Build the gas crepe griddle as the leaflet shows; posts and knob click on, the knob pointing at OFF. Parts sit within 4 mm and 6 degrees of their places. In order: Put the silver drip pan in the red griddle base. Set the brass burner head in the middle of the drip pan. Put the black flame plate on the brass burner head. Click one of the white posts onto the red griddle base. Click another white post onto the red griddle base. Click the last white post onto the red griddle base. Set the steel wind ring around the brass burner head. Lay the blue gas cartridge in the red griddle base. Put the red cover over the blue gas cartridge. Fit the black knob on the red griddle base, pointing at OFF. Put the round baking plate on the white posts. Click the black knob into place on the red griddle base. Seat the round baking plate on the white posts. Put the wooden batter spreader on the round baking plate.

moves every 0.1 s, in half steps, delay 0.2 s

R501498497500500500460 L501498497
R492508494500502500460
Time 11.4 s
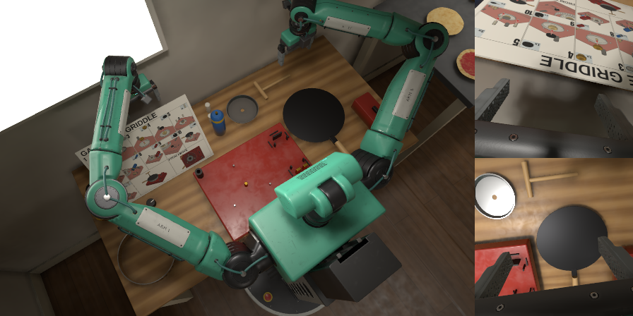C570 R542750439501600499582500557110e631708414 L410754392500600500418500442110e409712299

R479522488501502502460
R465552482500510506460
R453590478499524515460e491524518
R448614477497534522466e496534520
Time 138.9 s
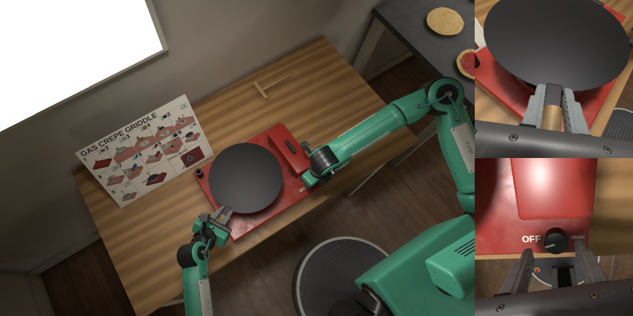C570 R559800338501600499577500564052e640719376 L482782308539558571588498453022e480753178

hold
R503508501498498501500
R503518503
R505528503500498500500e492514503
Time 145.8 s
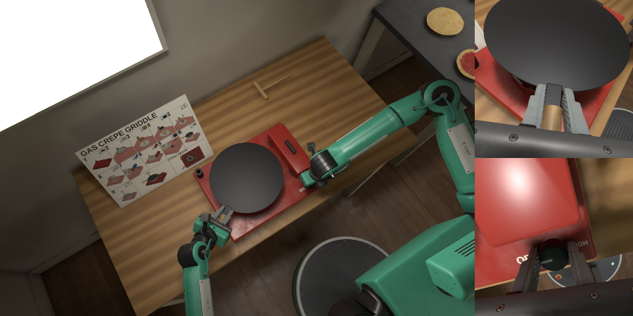C570 R559809338498600500591501541035e639721376 L482782308539558571588498453022e480753178

R502494499500498500517
hold
hold
hold
hold
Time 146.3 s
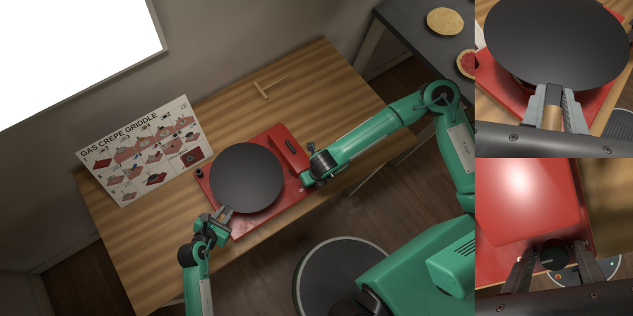C570 R559809339498600500591501541052e639721376 L482782308539558571588498453022e480752178

hold
R504482499
R506454500e511476494
R516426510e528464497
R532406525e551462502
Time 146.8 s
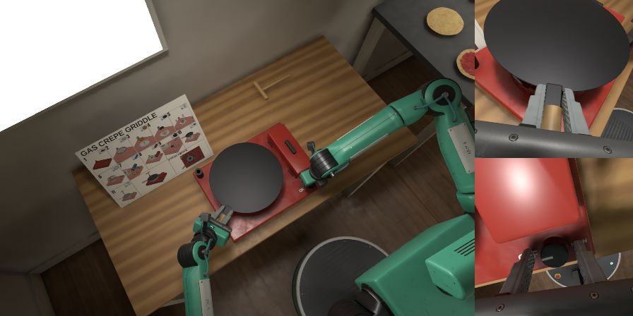C570 R559804339498600500591501542052e640718375 L482782308539558571588498453022e480753178

R552410548500498500484e575468511
R573430573500494500500e594482517
R584450588499492498500e604498520
R590466594499492498500e605510518
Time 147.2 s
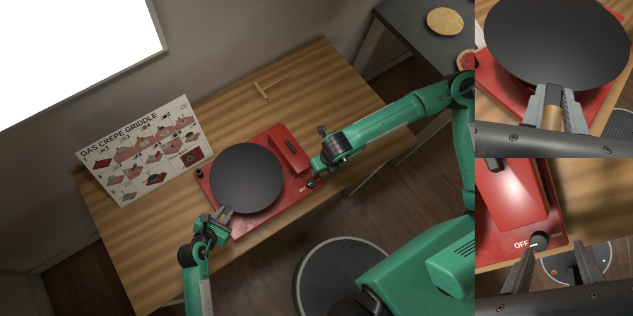C570 R569786349498600500590502543036e657711377 L482782308539558571588498453022e480752178

R588474595499492498500e601514513 L504492499
R590476594499492498500e595516507 L504496499
R590476593501492497500 L504500499
R586478589501494497500 L506504498
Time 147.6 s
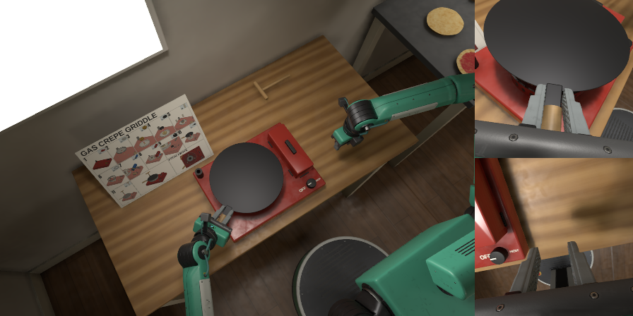C570 R588780370499600499587502549036e681714380 L482782308539558571588498453022e480753178

R574480579501496497500 L506504498
R558484561e544508494 L506504498
R537490536 L504500499
R517494513
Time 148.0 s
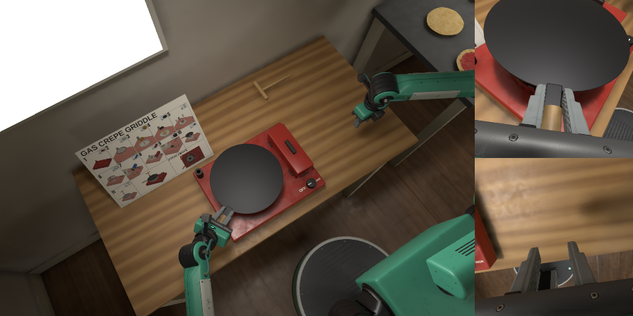C570 R604776388500600499585501552036e697717380 L482785308539558571588498453022e480753178

hold
hold
hold
hold
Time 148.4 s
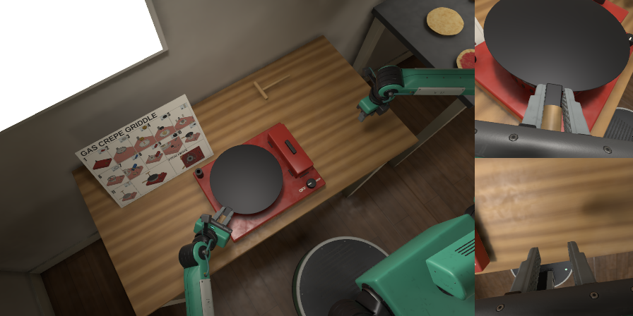C570 R606775390500600499585500552036e698717379 L482786308539558571588498453022e480753178

hold
L506488498
hold
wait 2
L504496499509502497500
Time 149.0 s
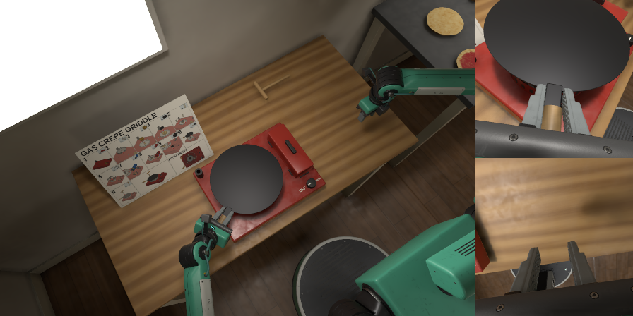C570 R606775390500600499585500552036e698717379 L482785308539558571588498453022e480753178

L502502499510502499500
L501506497
L504504499
L506506498
L506508498
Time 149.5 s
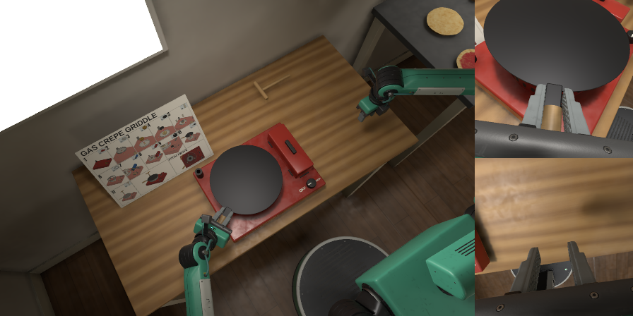C570 R606775390500600499585500552036e698717379 L481788308539558571588500453022e480753178

L506510498
L506510498
L506504498
hold
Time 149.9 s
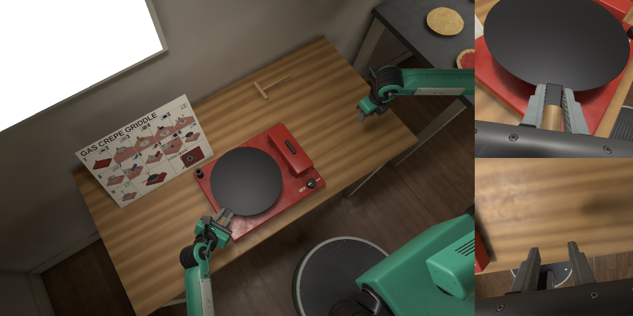C570 R606775390500600499585500552036e698717379 L481792308539558571588500453022e480754178

hold
L506496500498500501528
hold
hold
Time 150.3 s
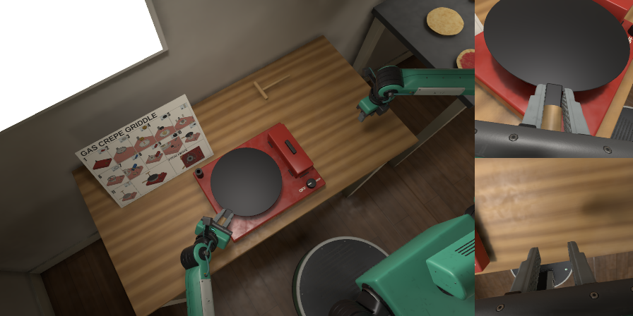C570 R606775390500600499585500552036e698717379 L481793308539559571588499453022e480753178

hold
hold
hold
L501494497
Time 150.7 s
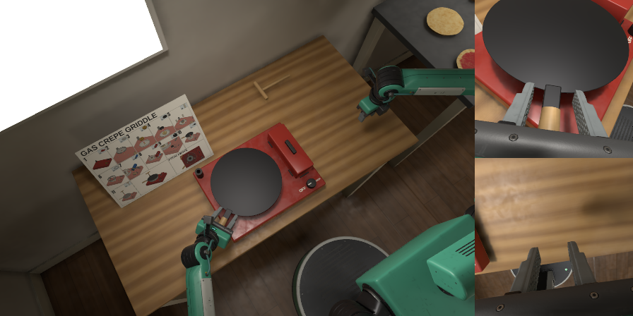C570 R606775390500600499585500552036e698717379 L482793308539559571588499453050e480753178

L494480483
L485460467
L479436454
L479414454
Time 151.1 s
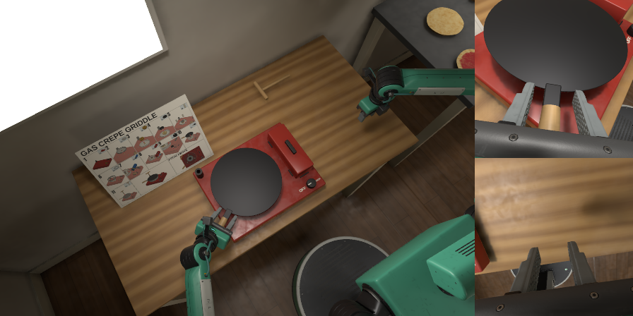C570 R606775390500600499585500552036e698717379 L480790306539559571588499453050e482754175

L489400472
L500398494
L504414505
L504436505
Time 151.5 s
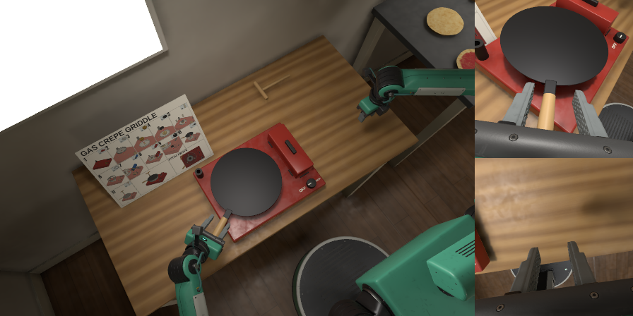C570 R606775389500600499585500552036e698717379 L476771298539558571588499453050e483755172

L504466501
L504488499
hold
hold
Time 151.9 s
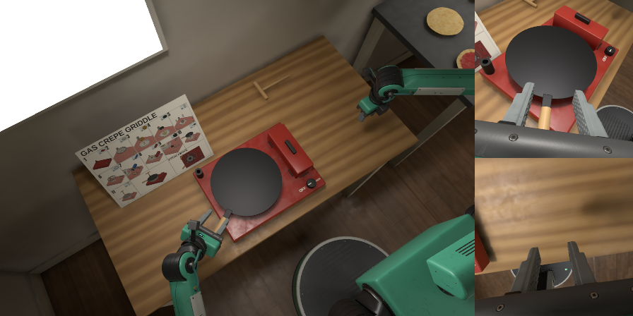C570 R606775390500600499585500552036e698717379 L477760299539559571588499452050e482753174

hold
hold
L502500499
L500502500
hold
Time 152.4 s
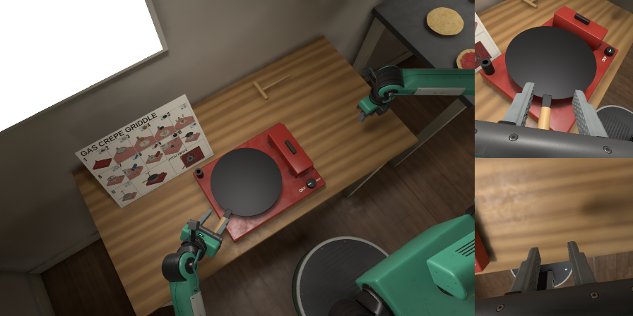C570 R606775390500600499585500552036e698717379 L477760299539558571588499452050e482753174

hold
L504498499
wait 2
B505504500
B513511500
B521519500
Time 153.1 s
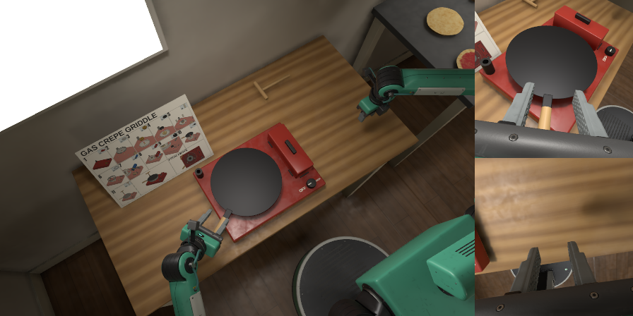C570 R606775390500600499585500552036e697717380 L476761299539558571588499452050e481753174

B529527500
B537533501
B542537501
B545540500
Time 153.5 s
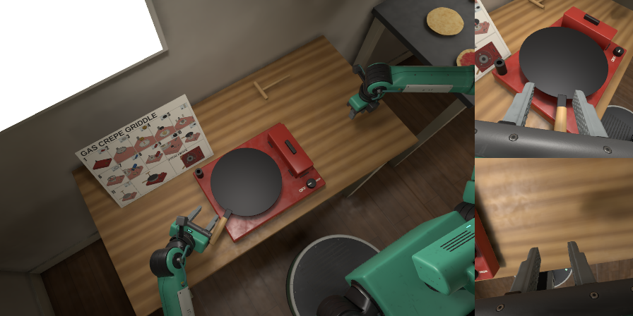C570 R592775394500600499585500552036e681718385 L463761303539559571588499453050e465753179

B547541500
B547542501
B545540501
B542537500
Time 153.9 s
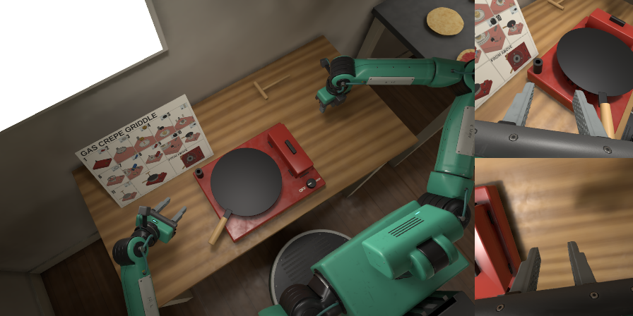C570 R566775401500600499585500552036e655717392 L436761310539559571588499453050e439753187

B537533500
B531528501
B523520501
B514512500
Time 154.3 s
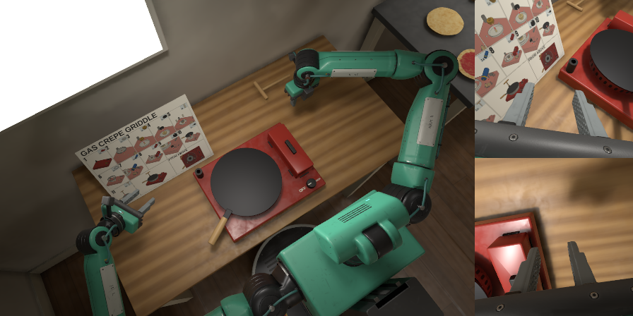C570 R542775408501600499585500552036e633717399 L413761317539558571588499453050e418753193

B506505500
hold
hold
hold
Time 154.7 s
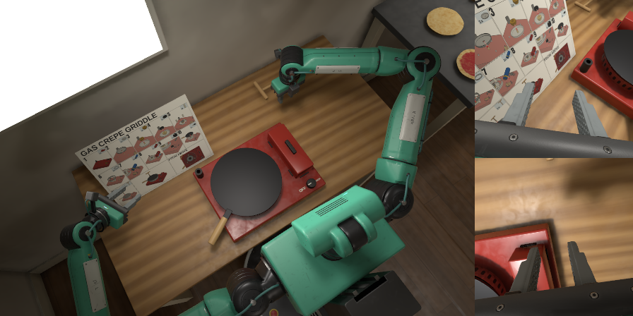C570 R536775410500600499585500552036e629717400 L407761319539558571588499453050e413753194

hold
hold
hold
hold
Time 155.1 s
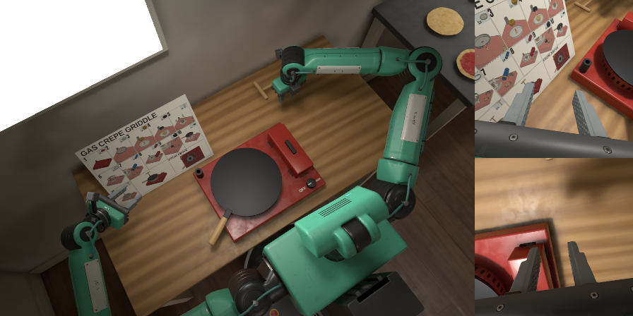C570 R536775410500600499585500553036e628717400 L407761319539558571588499453050e413753194

R496498518502504499500
R485502539503510497500
R482520548506528492500
R483536552511546488500
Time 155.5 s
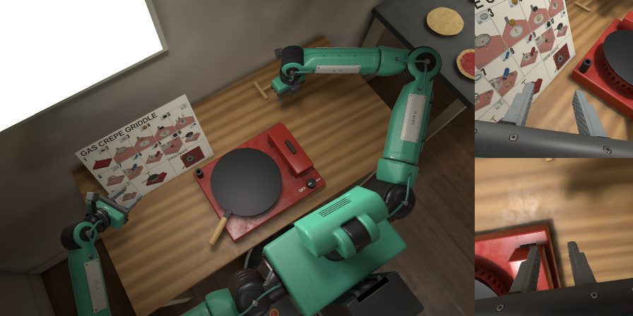C570 R535775413501600500586499551036e625717401 L407761319539558571588499453050e413753194

R487540549515554487500e439492506
R488540546518556485500
R488538546521558487500
R488538546523558488500
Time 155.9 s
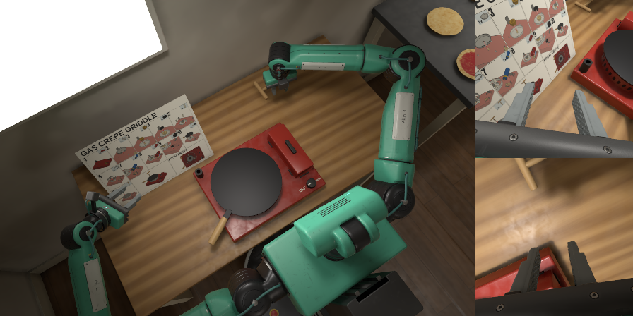C570 R531783424512599507598487517036e613716402 L407761319539559571588499453050e413753194

R488536546524556490500
R489538544527556491500
R489538544529556492500e430510498
R487538544532554494500
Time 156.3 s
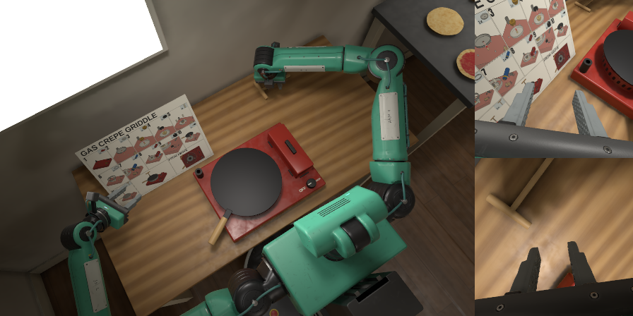C570 R527792435526595515593479471036e599718403 L407761319539559571588499453050e413753194

R487536544532552496500
R488538546532550496500e435540500
R491548549533546498500e439558506
R492558547531540498500e444564504
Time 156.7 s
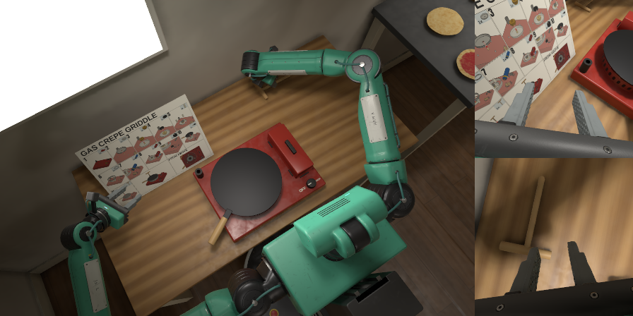C570 R524800445539589524572486432036e584723402 L407761319539558571588499453050e413753194

R497558537519524500500e456554502
R504550524506508500500
R506528511
hold
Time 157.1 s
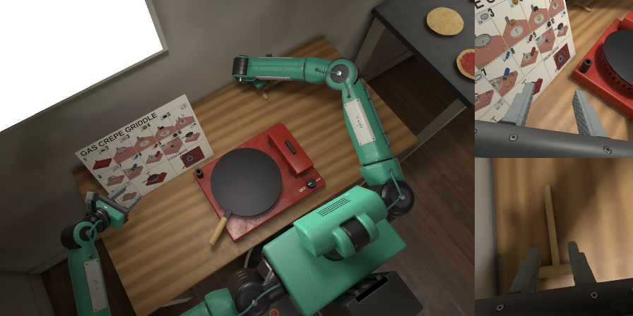C570 R522813454547583528553499415036e576734403 L407761319539559571588499453050e413753194

hold
hold
hold
hold
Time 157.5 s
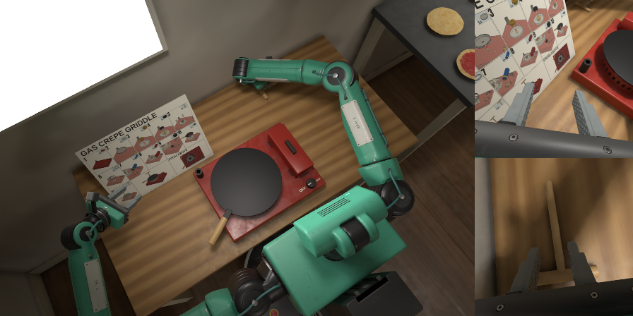C570 R522815455547583528553499415036e576735403 L407761319539558571588499453050e413753194

R513500502502500499500
R522504503e515512508
R520508504e516522510
R516512503e509524508
R512518504
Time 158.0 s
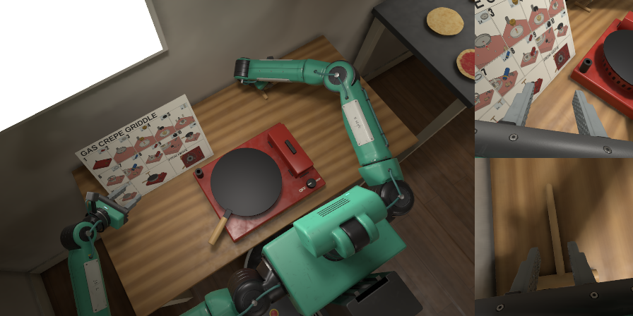C570 R525816455548583529553500415036e579736405 L407761319539558571588499453050e413753194

R513520508
R518522509
R517522507
R512516504
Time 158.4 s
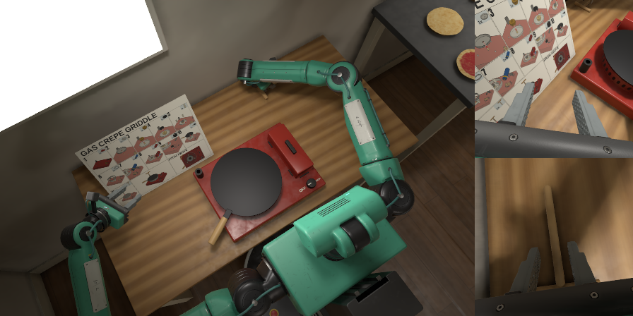C570 R527820457548583529553499415036e580740406 L407761319539558571588499453050e413753194

R509508503
hold
R504500499
R502500499500500500464
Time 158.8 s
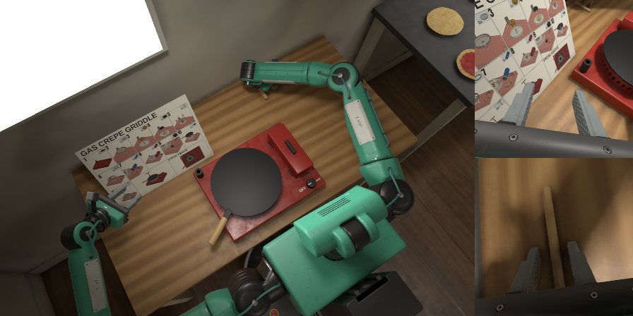C570 R529823458548583529553499415036e581741406 L407761319539558571588499453050e413753194

hold
hold
hold
hold
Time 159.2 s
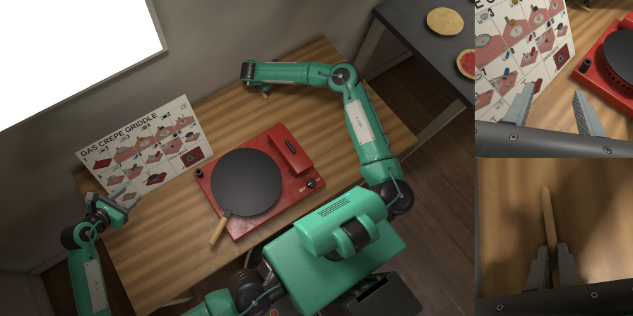C570 R529823458548583529553499415010e581741406 L407761319539558571588499453050e413753194

hold
R497476491
R487450475501502502500
R470438447503504509500
R453440416502506520500
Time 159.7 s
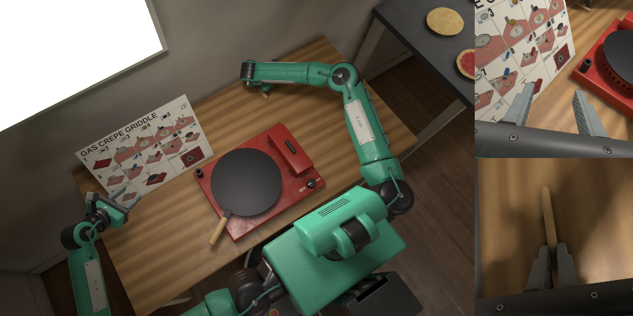C570 R528820457548583529553500415010e582738406 L407761319539559571588499453050e413753194

R440446402503510535500
R433452398504514545500
R429456395502518552500
R427456394500518557500e531476498
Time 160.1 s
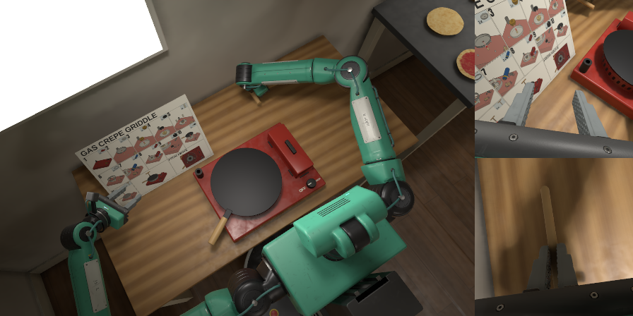C570 R517808439532590530546512412010e587729405 L407761319539558571588499453050e413753194

R427452394499518559500e529480499
R429452393496520558500e523490501
R427452394492520558500e513494500
R426450392490518558500e504496499
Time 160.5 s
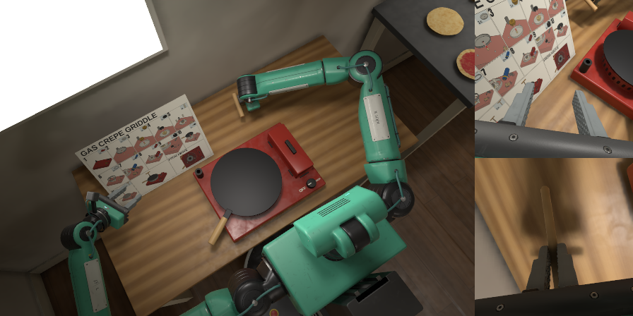C570 R500798415497596528525528407010e594724405 L407761319539558571588499453050e413753194

R426448392488518559500e500500500
R426446392486518559500e489504499
R428446391485516558500
R428446391483514556500
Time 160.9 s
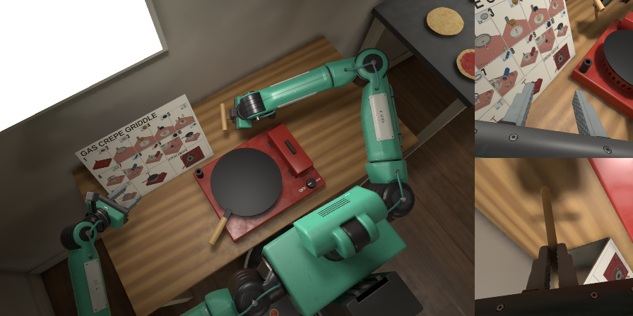C570 R484787392460588525499527404010e593723404 L407761319539558571588499453050e413753194

R429446393482512554500
R433446394483510550500e442526496
R438454394485506539500e426518487
R442468401489504525500e415514478
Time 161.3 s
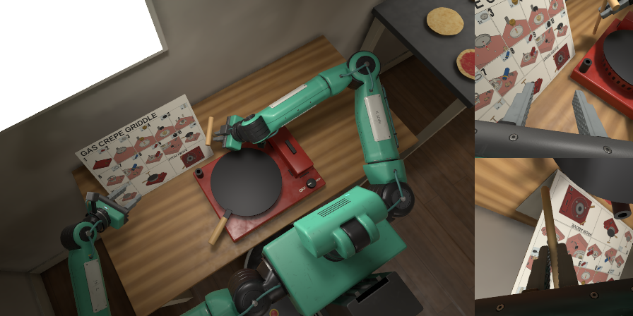C570 R468776368430568521480510402010e583727403 L407761319539558571588499453050e413753194

R457496426496502512500e425516478
R476516453e449518485
R493514479e475512494
R503506495
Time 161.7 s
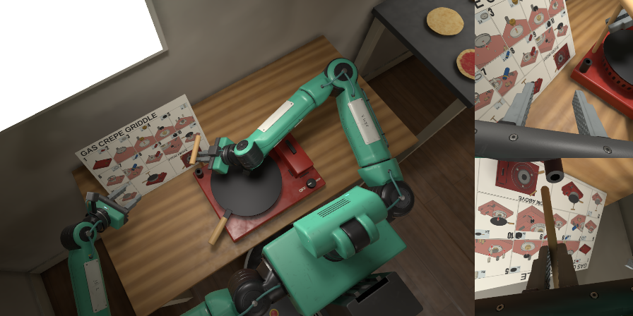C570 R456772349421558519477501403010e568730399 L406761319539558571588499453050e413753194

hold
hold
R494500502498506501500
R491502503499512503500
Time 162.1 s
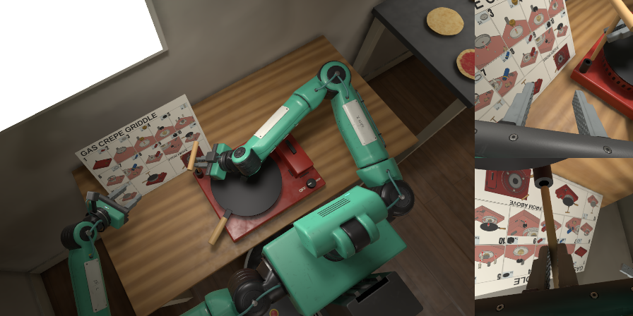C570 R455774348421558519477501403010e567731399 L407761319539559571588499453050e413753194

R494502502501510502500
R501504502
R504508501
R504510501
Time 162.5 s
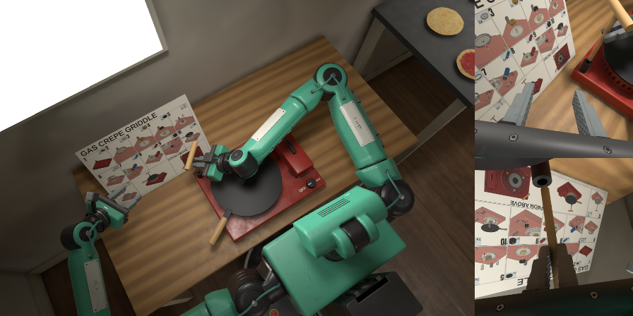C570 R453774348422557524471500404010e564732398 L407761319539558571588499453050e413753194

R502512499
R501516497
R504524499
R504530499e496514501
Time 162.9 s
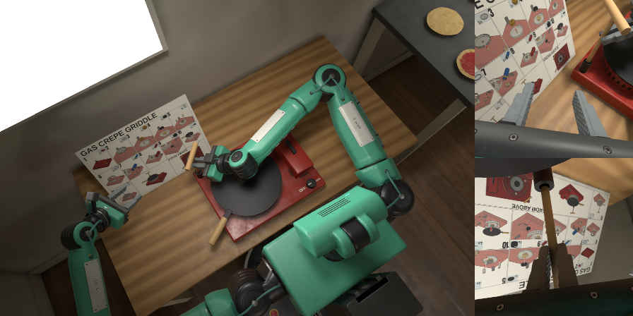C570 R454777349422557524471500404010e564734398 L407761319539558571588499453050e413753194

R504534499
R502534499
R502526499
R504514499
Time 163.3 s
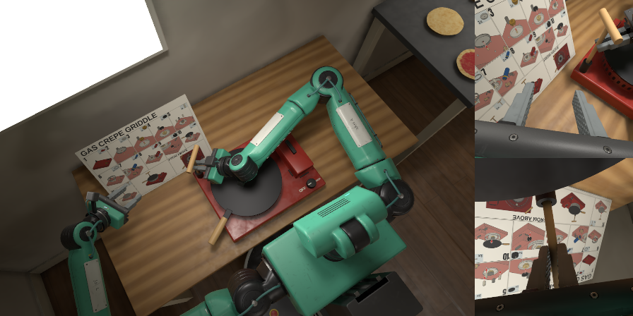C570 R454785349422557524471500404010e563739399 L407761319539558571588499453050e413753194

R504506499
hold
hold
hold
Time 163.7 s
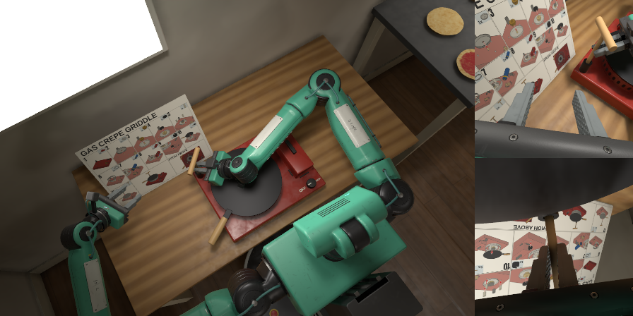C570 R454788349421557524471500404010e563740399 L407761319539558571588499453050e413753194

R502500499500500500510
R502500499500500500503
R502500499500500500524
hold
hold
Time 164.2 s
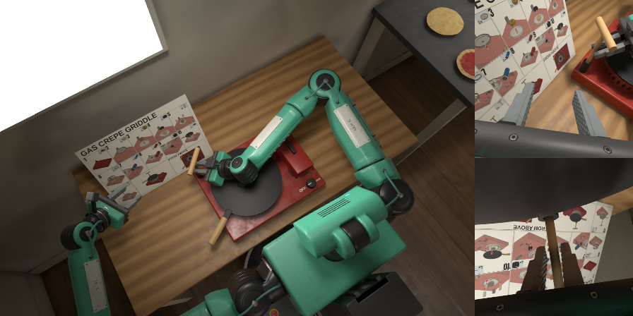C570 R454788349422557524471500404015e562741399 L407761319539558571588499453050e413753194

hold
hold
hold
hold
